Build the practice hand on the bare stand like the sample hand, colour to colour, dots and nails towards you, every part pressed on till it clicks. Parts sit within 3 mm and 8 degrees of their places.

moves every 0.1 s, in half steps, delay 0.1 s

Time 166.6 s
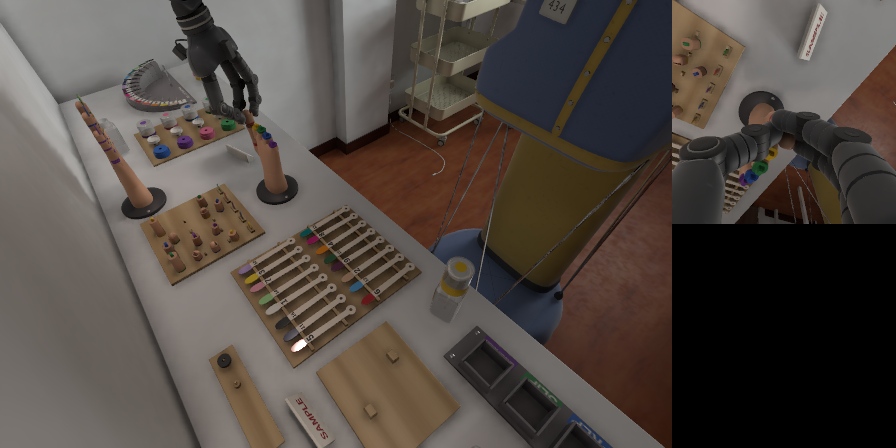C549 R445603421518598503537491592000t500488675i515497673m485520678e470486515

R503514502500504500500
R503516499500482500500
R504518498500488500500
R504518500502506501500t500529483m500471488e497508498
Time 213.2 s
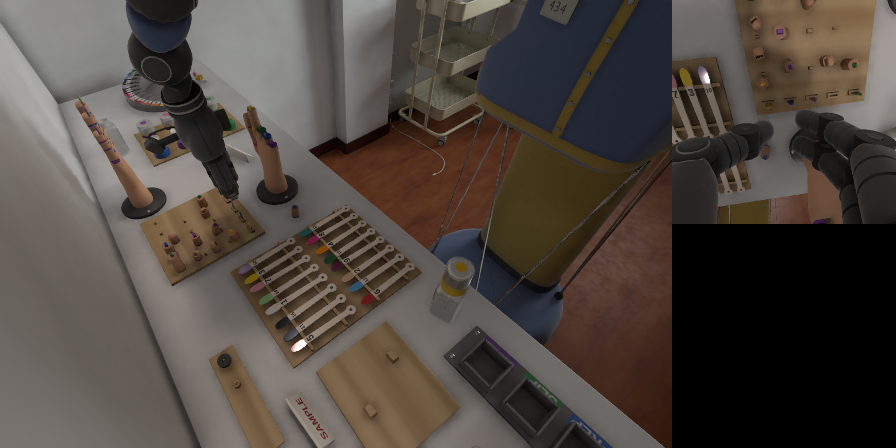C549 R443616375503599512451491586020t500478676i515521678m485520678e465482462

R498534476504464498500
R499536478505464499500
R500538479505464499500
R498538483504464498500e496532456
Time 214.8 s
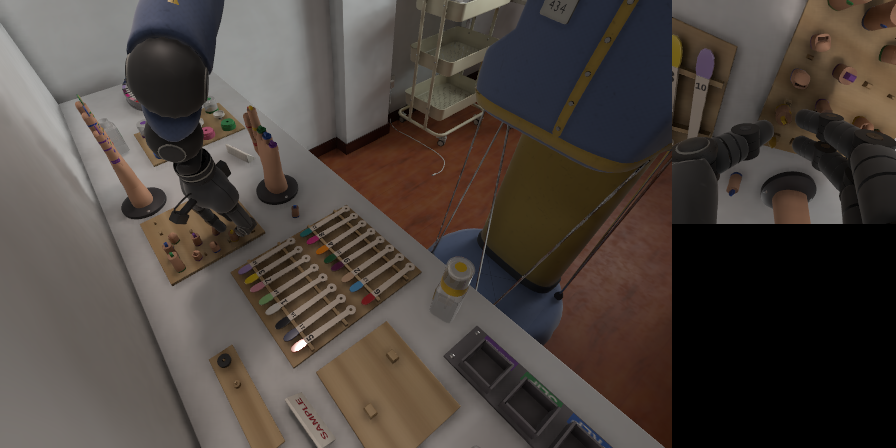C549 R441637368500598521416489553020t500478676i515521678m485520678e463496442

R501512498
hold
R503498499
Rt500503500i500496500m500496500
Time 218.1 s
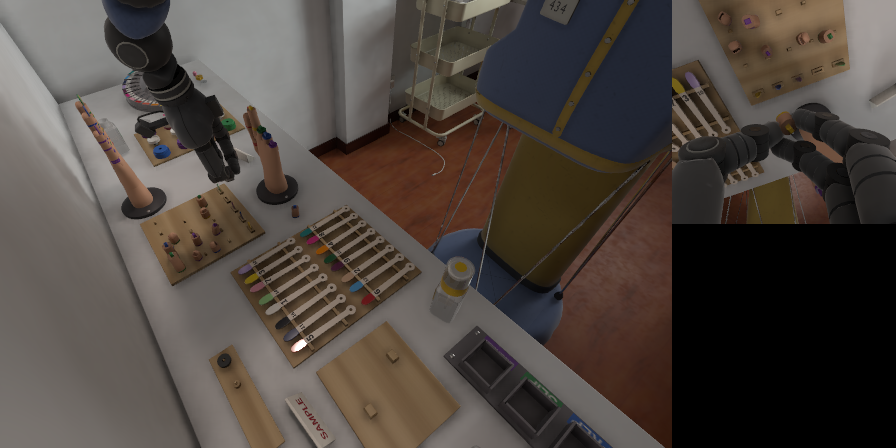C549 R443607381511598518477485596000t500488674i515517678m485497672e465483462

R508466526503538499500t500525487i500466483e511474525
R509466524503538502500e506486534
R509470528503536502500e500500537
R508470530503536499500e498504543
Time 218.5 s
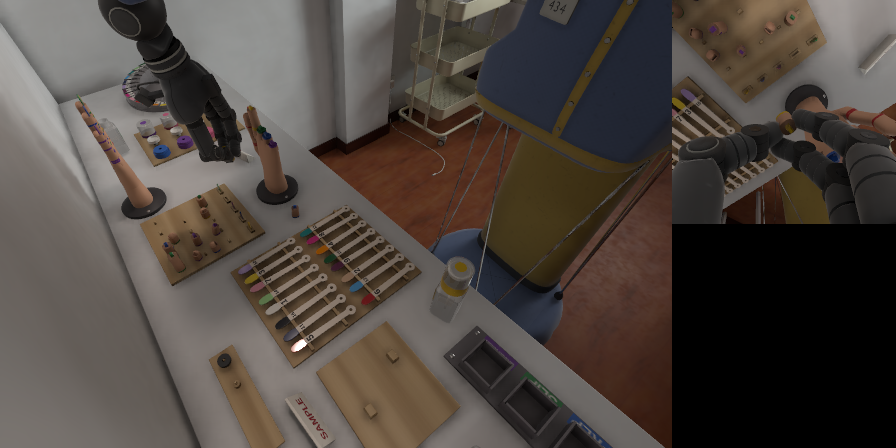C549 R445601387515598515505484599000t500488674i515517678m485497672e467478469

R509472528503538499500e499502541
R508474526503538499500e510484531
R507472527503536499500e514478531
R510472527503536499500e507494539
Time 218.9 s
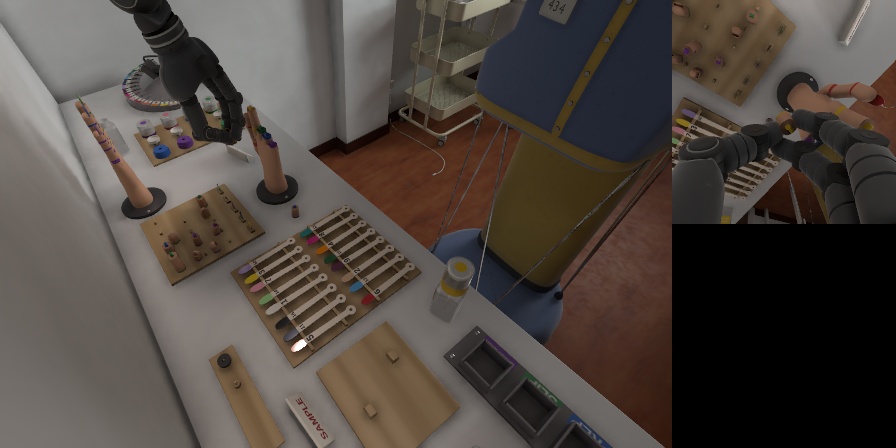C549 R446595393520597512533482593000t500488674i515517678m485497672e468476479

R509476528503536499500e500506544
R508480530503538499500
R507480527503538499500
R510480527503536499500
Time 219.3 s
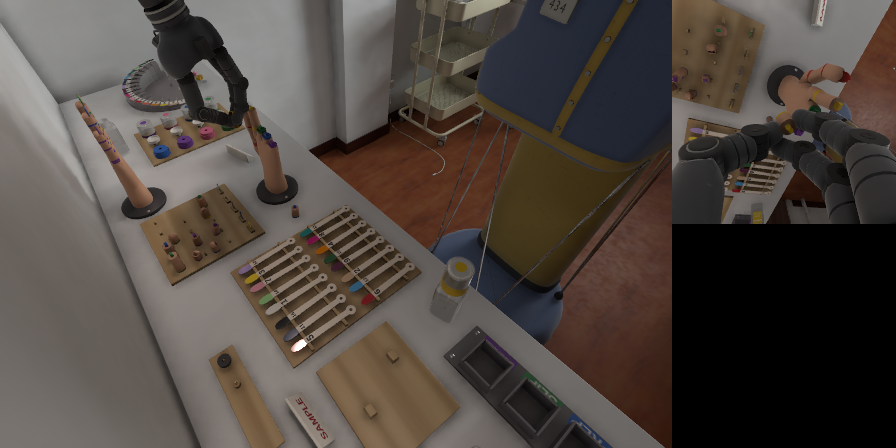C549 R447591400523597507558481579000t500488674i515517678m485497672e469475490

R511480525503536499500
R508482526503536499500
R508484526503536499500i500466482
R508486526503538499500e506514545
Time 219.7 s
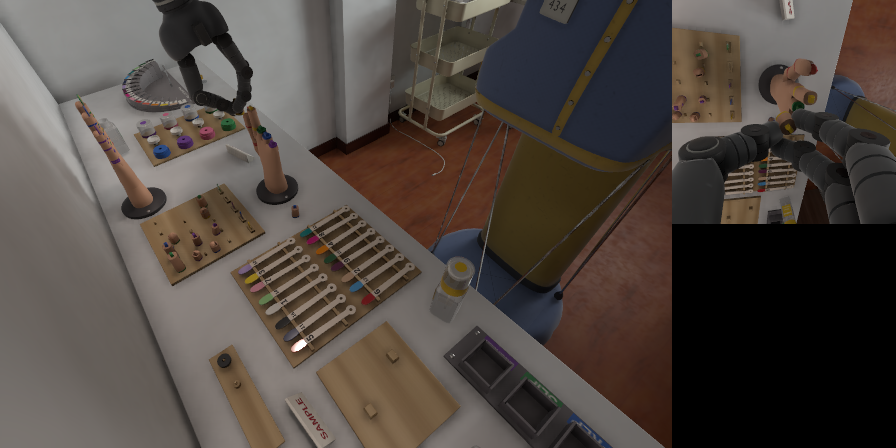C549 R449587405524597502577479560000t500488674i515517678m485497672e470478501

R508488523504536498500
R509492521502536497500
R509494521501536498500
R509500521501536498500
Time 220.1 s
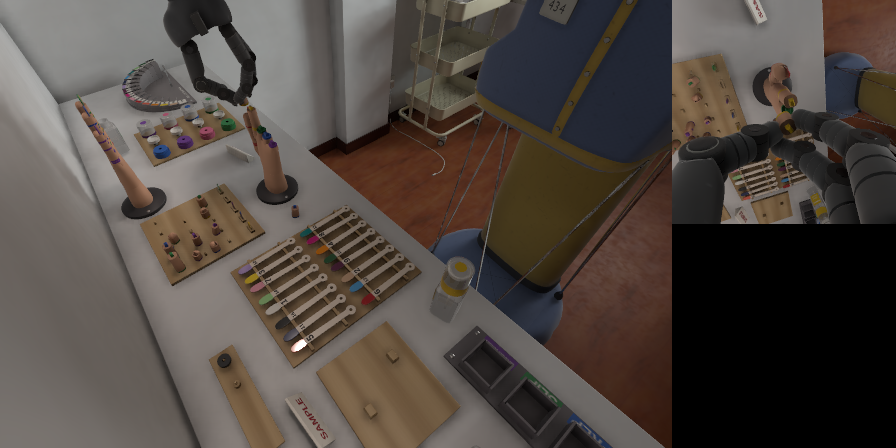C549 R450586410526597497591477535000t500488674i515517678m485497672e471481511

R506502517501536498500
R505508512503532499500e503522534
R505510507503528499500e502518524
R505504503501516498500t500524488i500465481e500514516
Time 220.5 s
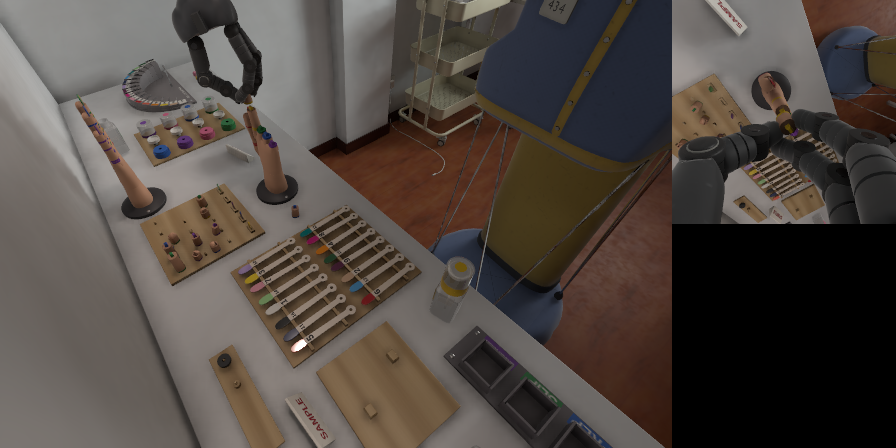C549 R450587414525596491597476511000t500488674i515517678m485497672e472486520

R504500500
hold
hold
hold
hold
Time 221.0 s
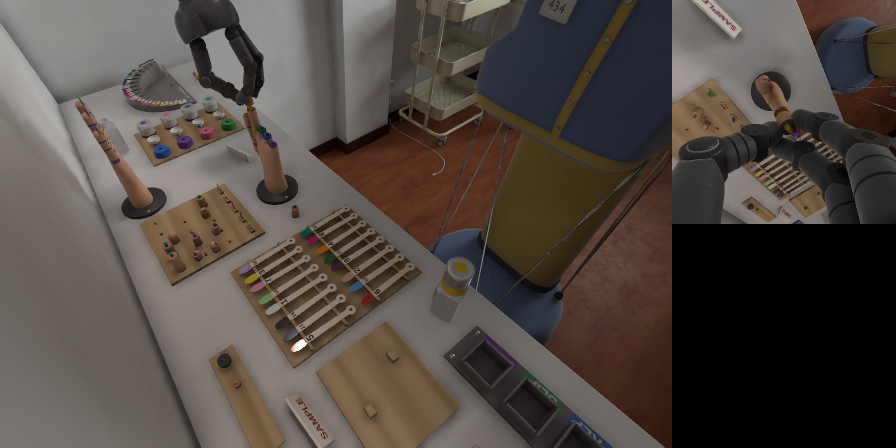C549 R451588414525596490597475506000t500488675i515516678m485497672e472487522

hold
R504496498
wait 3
R502500501497506501500
R502502504494512499500
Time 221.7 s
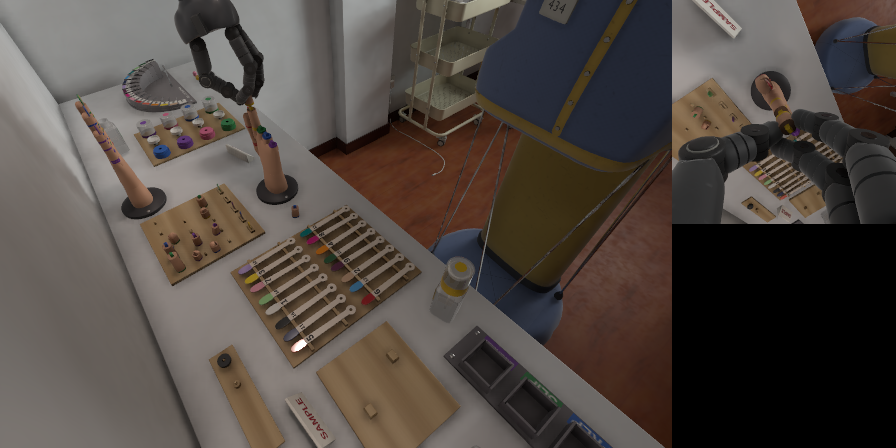C549 R451588414525596490597475506000t500488675i515516678m485497672e472487522

R502502504
R503504502
R505506496499492502500
R505508496499488502500
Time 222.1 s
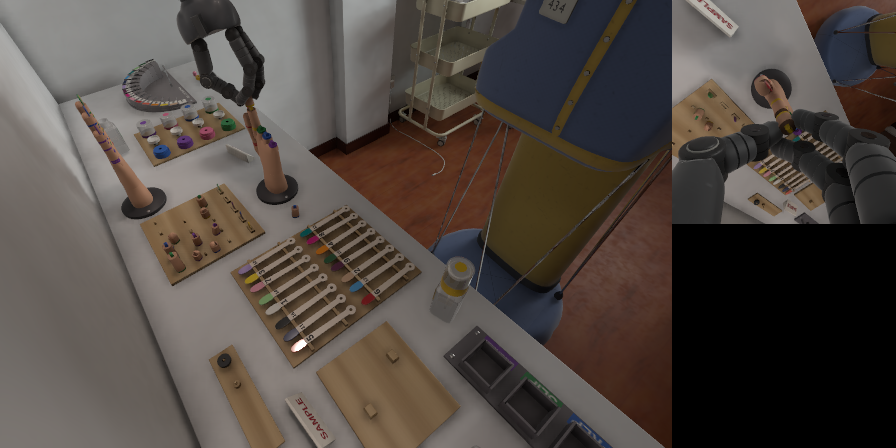C549 R451589414525596486597475502000t500488675i515516678m485497672e472490526

R504512498500506500500
R503516499500522500500
R504518500500504500500
R506520497500482500500e492500482
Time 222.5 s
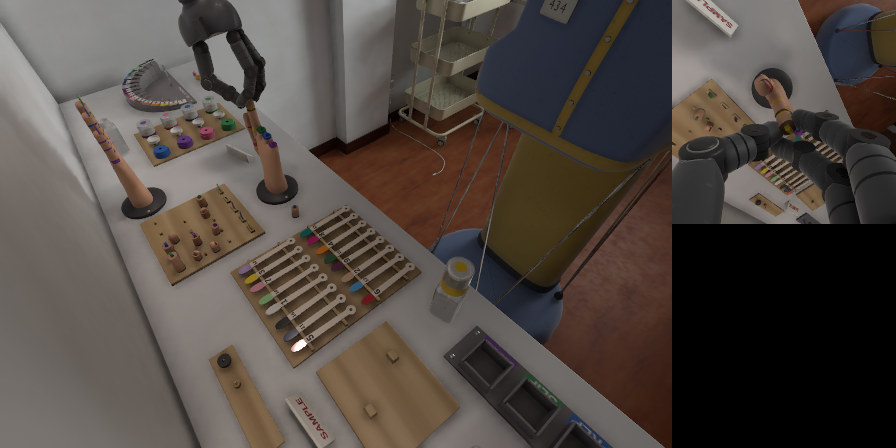C549 R451590414524596485597475499000t500488675i515516678m485497672e472492527

R506522494500488500500t500529483i500471487e495500488
R505516496500506500500
hold
hold
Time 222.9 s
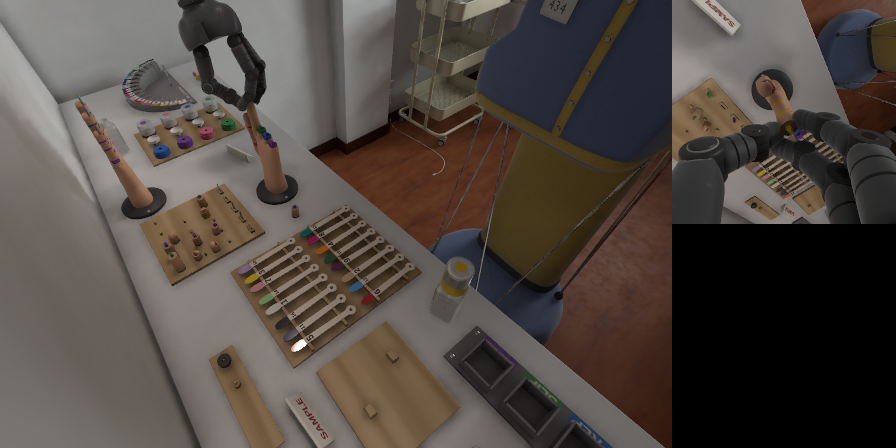C549 R451591414525596487597475503000t500489674i515517678m485497672e472490525

hold
R505506499500502500500t500514494i500484495m500494497
R504498500t500499500i500499500m500499500
R507498500t500499500i500501500m500501500
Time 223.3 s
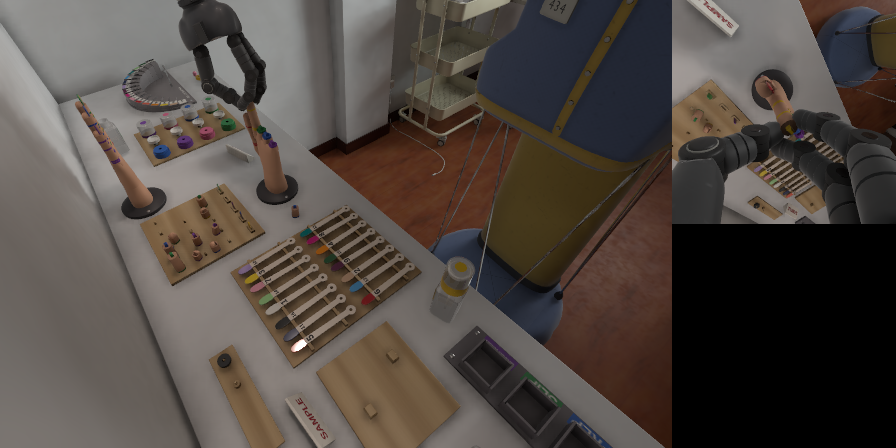C549 R450591414525596487597475502000t500488674i515517678m485497672e472490525

R510496499t500498500i500502500m500503500
R508484498t500497500i500503500m500504500
R507470500m500504500
R504456498t500499499i500501500
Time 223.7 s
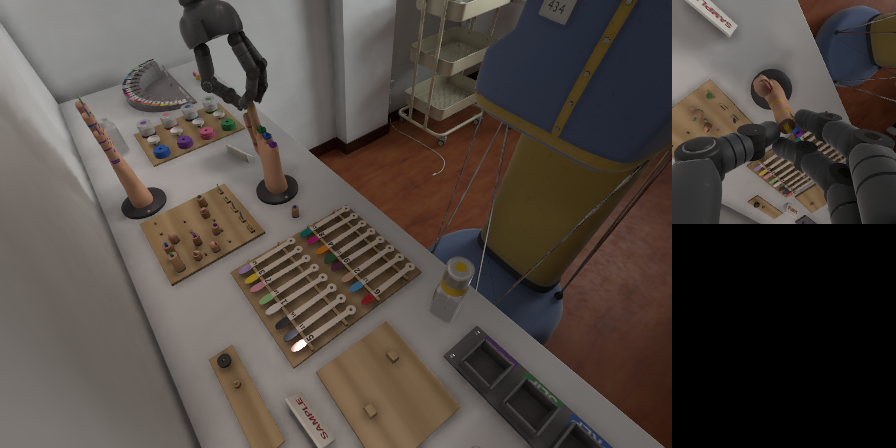C549 R451590414525596486597475502003t500484675i515520678m485500673e472490526

R499446490502498504500i500498500
R484454463508494507500t500499501i500498500m500511503e493456440
R470468436513492510500t500498502i500499500m500514504e483448398
R460488417515490511500t500497502m500514504e479456377
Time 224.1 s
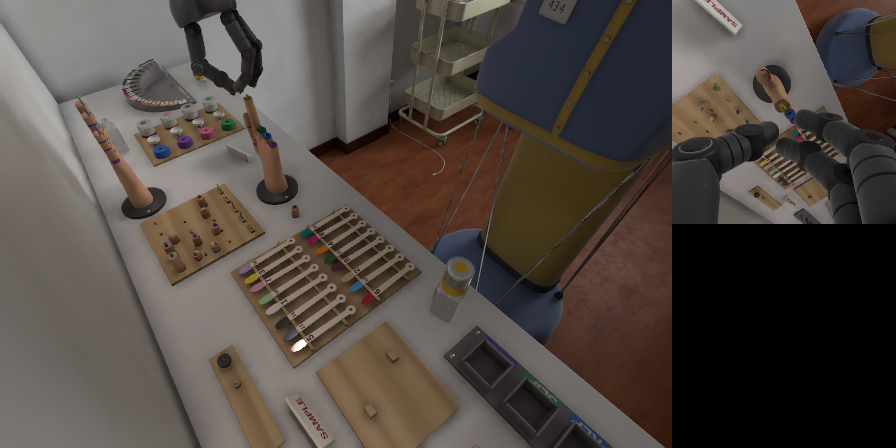C549 R450580411523597488597478503007t500483674i515520678m485504673e473484520

R457504410512490511500t500497501m500509503e479470372
R456514412511492513500m500505502e481482373
R457520415511492513500e484490375
R459526416509492512500e487500379
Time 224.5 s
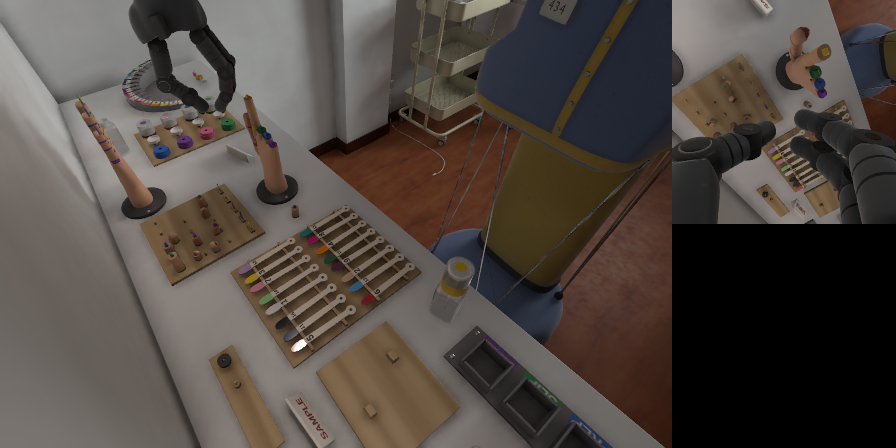C549 R440581392516599500598485508017t500480676i515520678m485518678e469476492

R459534416509492512500m500501500e492502378
R459540419509494512500e504492373
R459544419506494513500e509498376
R462548422506492513500
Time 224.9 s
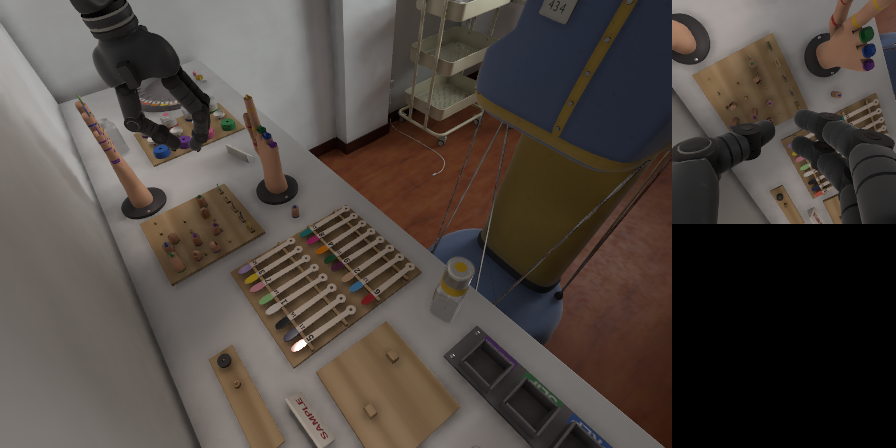C549 R430588374508599508599491513018t500479676i515520678m485519678e469474464

R464556431506492513500
R466564434506494513500
R469572438506494513500
R474578446506494510500e493570417
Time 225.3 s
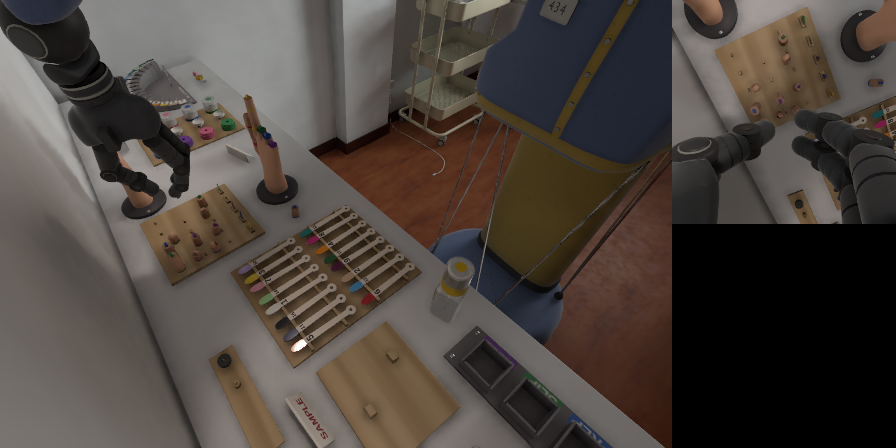C549 R421601358500599514598498518018t500479676i515520678m485519678e470480440

R478584455506494510500
R485584470504496509500
R492576482502496508500
R498556492
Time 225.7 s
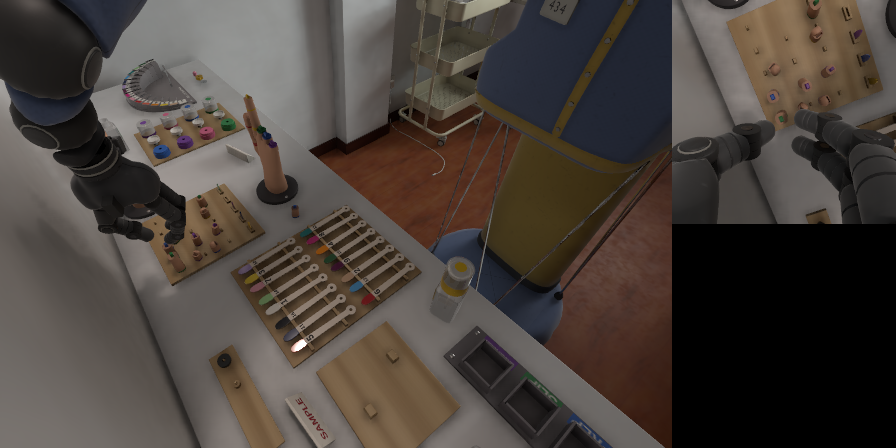C549 R416619348493598518598503522018t500479676i515520678m485519678e469493424

R502536497500498504500
R503516499
hold
hold
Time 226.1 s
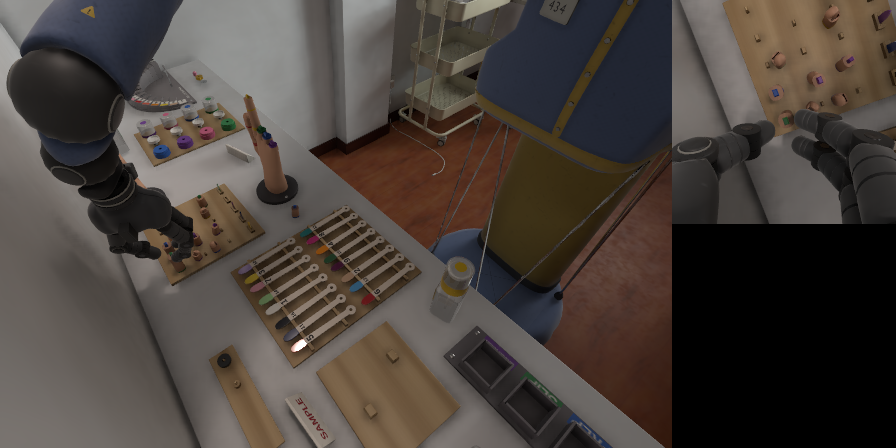C549 R415628347490598519597505523018t500479676i515520678m485519678e468499421

hold
hold
R503506499500498500500
R504516500502496501500
R504524500
